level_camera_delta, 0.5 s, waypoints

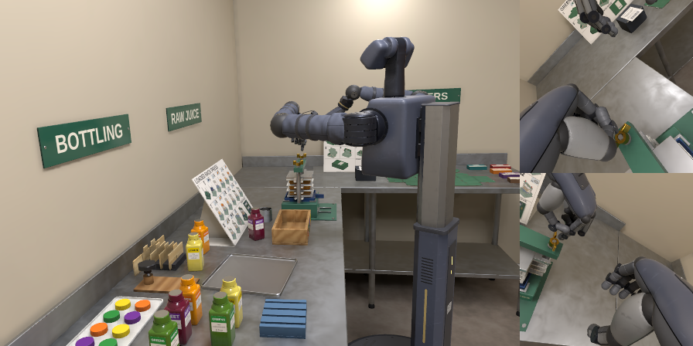R 341 247 2004, 0 100 0, -90 0 43, 52, tips 15 13 124, 21 80 125, 4 80 125, -13 81 122, -27 83 109. L 186 305 1940, 0 100 0, -35 0 -94, 0, tips 32 -57 85, 17 -55 126, 6 -45 84, -11 -41 80, -28 -41 79. Base. Camera 1414, -1 21 98, 100 5 0

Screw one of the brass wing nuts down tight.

R500500500500500500501t500500500r500500500l500500500 L494490475503483499500t488513495i500507498m500501491r501501486l505502481 B500500500
